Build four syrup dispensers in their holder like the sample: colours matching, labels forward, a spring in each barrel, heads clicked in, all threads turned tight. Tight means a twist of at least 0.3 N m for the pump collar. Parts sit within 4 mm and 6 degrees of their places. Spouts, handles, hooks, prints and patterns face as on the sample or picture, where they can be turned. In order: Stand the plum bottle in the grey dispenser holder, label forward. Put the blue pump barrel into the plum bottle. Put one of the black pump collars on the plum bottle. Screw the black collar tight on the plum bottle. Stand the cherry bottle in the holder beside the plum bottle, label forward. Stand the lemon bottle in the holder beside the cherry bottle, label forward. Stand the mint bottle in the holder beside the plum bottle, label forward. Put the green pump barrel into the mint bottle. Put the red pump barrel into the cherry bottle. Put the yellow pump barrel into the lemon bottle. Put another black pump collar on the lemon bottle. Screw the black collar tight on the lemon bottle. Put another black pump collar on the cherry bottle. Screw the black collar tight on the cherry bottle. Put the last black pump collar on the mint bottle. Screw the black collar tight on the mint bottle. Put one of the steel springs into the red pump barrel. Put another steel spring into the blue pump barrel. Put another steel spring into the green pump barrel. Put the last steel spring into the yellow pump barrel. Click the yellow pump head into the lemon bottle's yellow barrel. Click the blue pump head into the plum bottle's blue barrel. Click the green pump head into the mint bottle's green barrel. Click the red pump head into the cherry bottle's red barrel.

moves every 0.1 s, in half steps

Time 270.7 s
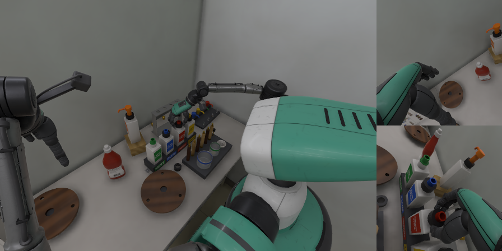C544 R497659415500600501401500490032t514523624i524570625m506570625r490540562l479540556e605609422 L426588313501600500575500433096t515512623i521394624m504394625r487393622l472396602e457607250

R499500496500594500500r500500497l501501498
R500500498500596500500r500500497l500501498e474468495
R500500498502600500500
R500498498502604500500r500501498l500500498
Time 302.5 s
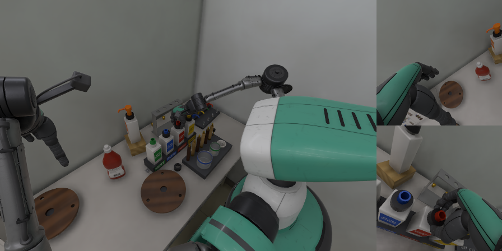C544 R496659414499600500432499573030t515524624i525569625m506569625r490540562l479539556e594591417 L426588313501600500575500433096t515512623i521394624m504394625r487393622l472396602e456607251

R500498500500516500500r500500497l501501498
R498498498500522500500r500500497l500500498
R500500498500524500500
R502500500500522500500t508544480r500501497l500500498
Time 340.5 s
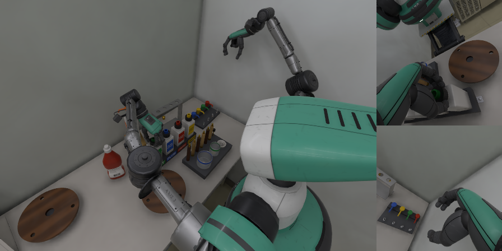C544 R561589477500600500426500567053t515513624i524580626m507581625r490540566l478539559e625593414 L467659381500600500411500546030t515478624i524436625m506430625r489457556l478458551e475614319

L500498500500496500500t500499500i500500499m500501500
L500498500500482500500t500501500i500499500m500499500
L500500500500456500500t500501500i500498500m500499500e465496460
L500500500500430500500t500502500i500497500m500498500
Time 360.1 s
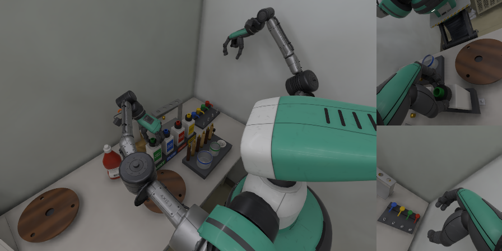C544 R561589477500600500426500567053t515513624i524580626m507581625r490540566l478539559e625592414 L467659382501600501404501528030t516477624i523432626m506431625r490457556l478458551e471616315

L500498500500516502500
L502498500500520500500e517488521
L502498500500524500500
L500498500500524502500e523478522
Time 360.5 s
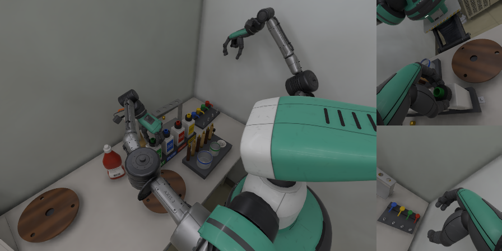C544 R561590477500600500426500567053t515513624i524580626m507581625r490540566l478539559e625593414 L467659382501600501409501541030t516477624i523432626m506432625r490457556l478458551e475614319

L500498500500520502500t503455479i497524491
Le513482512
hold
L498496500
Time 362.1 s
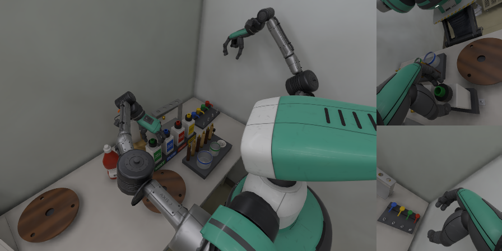C544 R561590477500600500426500567053t515513624i524580626m507581625r490540566l478539559e625593414 L467659382500600501401500513049t516486625i524422626m506422626r490459559l478459553e468610311

L502502498500400498500i500501500r500503504l501501506
R502498500 L502500500502402498500r500502503e454484395
L502498500502414498500r500501503l500501504
L502498500502430498500
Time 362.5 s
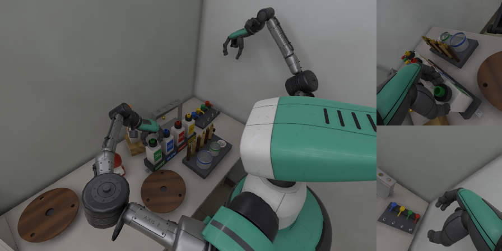C544 R561589477500600500426500567053t515513624i524580626m507581625r490540566l478539559e625593414 L467660382500600500415500447047t515484625i524422626m507422626r490461564l479461558e458607291

L502498500502458500500r500499501e491482459
Lr500499501
Lr500499501
L500500500r500499501
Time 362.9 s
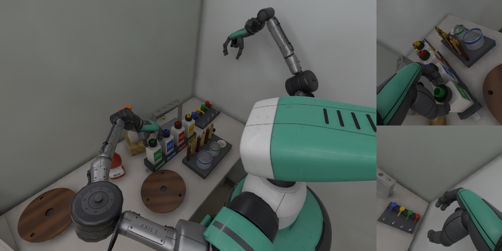C544 R561589477500600500426500567053t515513624i524580626m507581625r490540566l478539559e625593414 L468659382500600501426501433047t515484625i524422626m507422626r490460565l478461559e457604286

Lt500497500i500503500m500504500
Lt500494500i500506500m500506500r500500501
Li500506500m500506500
Lt500495500i500506500m500506500
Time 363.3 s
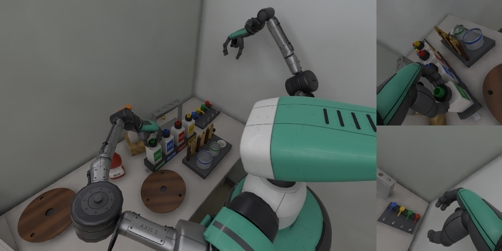C544 R561589477500600500426500567053t515513624i524580626m507581625r490540566l478539559e625593414 L467659382500600501426501433036t515480625i524428626m507428626r490460566l478461559e457604286

Lt500495500i500506500m500506500
Lt500500499i500503500m500506500
Lt501483496i499508498m499508497r500500499l501500499
Lt503465488i498516495m499514493r500500497l501500497
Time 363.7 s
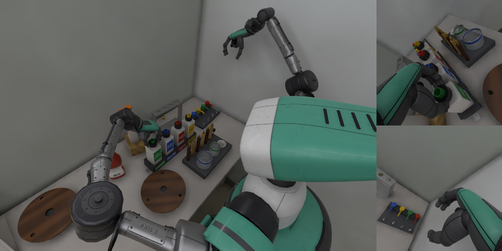C544 R561589477500600500426500567053t515513624i524580626m507581625r490540566l478539559e625593414 L468659382500600501426501433032t515479624i524432626m506432626r490460566l479461559e457604286

Lt505453479i497522492m499520490
L500498500500508500500t505455480r500500497l501500497
L500498500500514500500t505455480i497523492m499522490r500500497l501499497
L500498500500520500500r500500497
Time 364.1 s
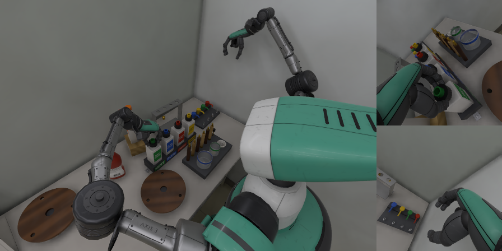C544 R561589477500600500426500567053t515513624i524580626m507581625r490540566l478539559e625593414 L467660382501600501422501438030t515477624i525432625m506432625r490460561l479460555e457605287

L500498500500524500500r500500497l500500498
L500498500500524500500r500500497l500500498
L500498500500518500500
L502498500500510500500
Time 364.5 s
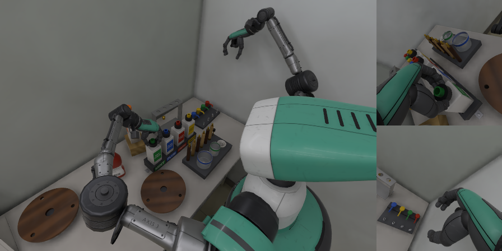C544 R561589477500600500426500567053t515513624i524580626m507581625r490540566l478539559e625593414 L467660382501600501413501450030t516477624i525432625m505432625r490460558l479460553e458607291

Lr500499498l500499499
L500498498500502500500
hold
Li496524491r499499499l500499499
hold
L500498500500508500500
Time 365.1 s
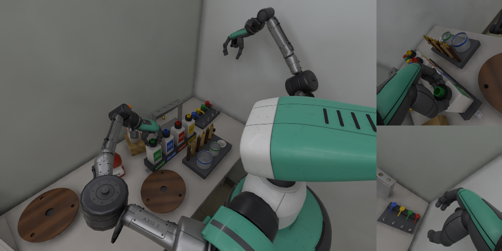C544 R561589477500600500426500567053t515513624i524580626m507581625r490540566l478539559e625593414 L467660382501600501413501451029t516477624i526432625m505432625r490459556l478459551e458608292

L502498500500516500500r500498499
L502498500500522500500e509498523
L502498500500524500500
L502498500500524500500
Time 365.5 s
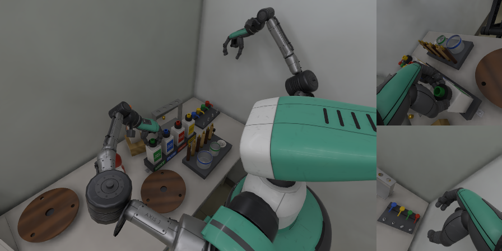C544 R561589477500600500426500567053t515513624i524580626m507581625r490540566l478539559e625593414 L467660382501600501407501463029t518477624i526432625m505433625r490457556l478458551e460608296

L502498500500520500500t501455480i495524491
hold
hold
L500498498500510500500t499455479m501520491
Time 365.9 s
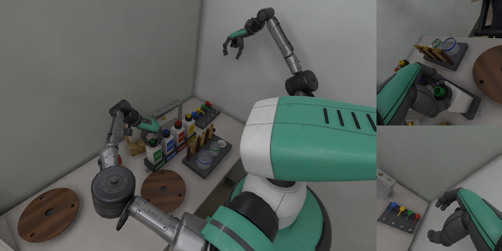C544 R561590477500600500426500567053t515513624i524580626m507581625r490540566l478539559e625593414 L467660382501600500404501471029t519477624i525432625m505433625r490457556l478458551e461608298

L500498498500516500500
L502498498500518500500
L502498498500516500500t498455480m500520491
L502498498500512500500
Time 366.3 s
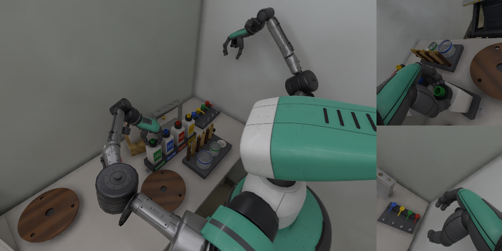C544 R561590477500600500426500567053t515513624i524580626m507581625r490540566l478539559e625593414 L467660382501600501402501481029t519477624i525432625m506433625r490457556l478458551e462609301

L502498498
Lt496455479
hold
hold
L502498498500510502500
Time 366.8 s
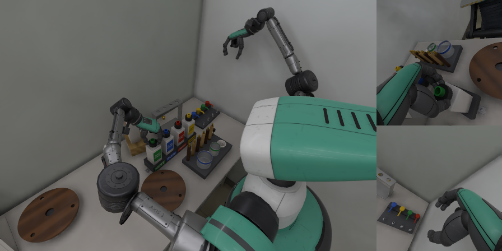C544 R561590477500600500426500567053t515513624i524580626m507581625r490540566l478539559e625593414 L467660382501600501402501483029t519477624i525432625m506433625r490457556l478458551e463610302

L502498498500516502500
L502498498500520500500t495455479
L500498498500518500500
L502498498500514500500
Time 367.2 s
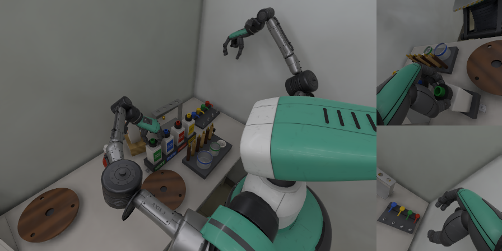C544 R561590477500600500426500567053t515513624i524580626m507581625r490540566l478539559e625593414 L467660382501600501400501493030t519477624i525432625m506433625r490457556l478458551e464610305

hold
Lt493455479m500519491
hold
hold
L502498498498508502500
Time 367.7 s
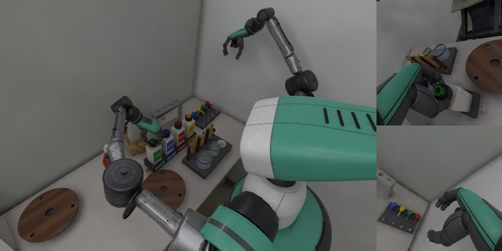C544 R561590477500600500426500567053t515513624i524580626m507581625r490540566l478539559e625593414 L467660382501600501400501495030t519477624i525431625m506433625r490457556l478458551e464610305

L502498498498512502500
L502498498500512500500
L501498496500512500500t492455479
hold
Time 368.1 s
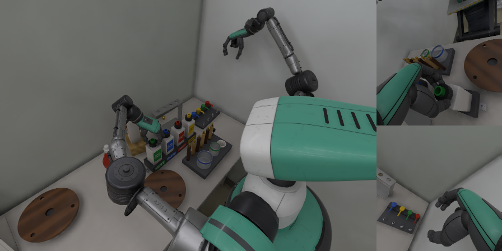C544 R561590477500600500426500567053t515513624i524580626m507581625r490540566l478539559e625593414 L468660382501600501400501500030t519477624i525431626m506433625r490457556l478458551e465611307

hold
L502498498500494500500t496465487i497519494m500515494e497492495
L500498498500484500500t496488497i499507498m500505498
L499498496500484500500t500501500i500499500m500499500
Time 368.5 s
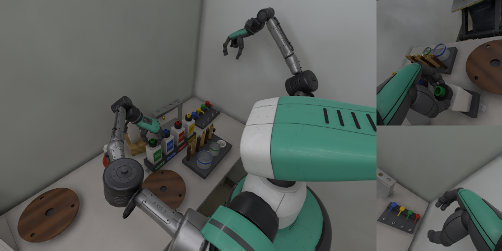C544 R561590477500600500426500567053t515513624i524580626m507581625r490540566l478539559e625593414 L467660382501600501400501492031t518478624i525431626m506432625r490457556l478458551e464610305

L502498498500490500500t501501500i500499500m500499500
Lt501501500i500498500m500498500
Lt500501500i500498500m500498500
Lt500505500i500495500m500495500r500501501l500501501
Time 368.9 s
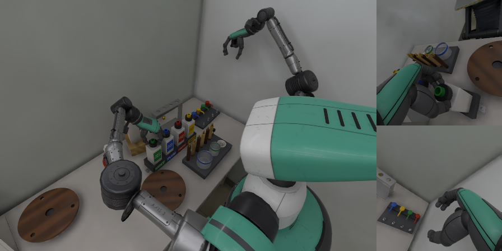C544 R561589477500600500426500567053t515513624i524580626m507581625r490540566l478539559e625593414 L468660382501600501401501489037t519480625i525428626m506430625r490457556l478459551e464609304

Lt498509500i499490500m500488500r500501502l501502503
Lt497507500i499492500m501490500r500502506l501502505
Lt497503500m501494500r500501504
R500502500t500503500i500497500m500497500 L500496500
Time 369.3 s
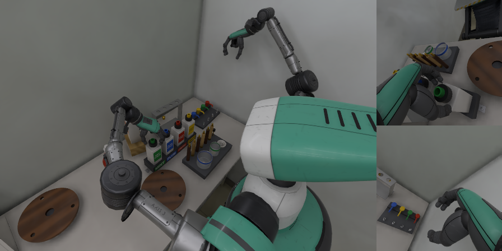C544 R561589477500600500426500567053t515513624i524580626m507581625r490540566l478539559e625593414 L468659382501600501401501490053t516488625i524419626m506419626r490459561l479461555e464609304

R498516500500506500500t500509500i500491500m500492500 L500482500r500502503l500500502
R498534500500512500500t500512500i500488500m500488500 L500464498r500502503
R496560503500520500500t500511500i500489500m500488500 L499446496500498500500r500501503l500500502
R495584505500530500500t500503500m500495500 L498430490500494500500r500500502l500500502e500468490
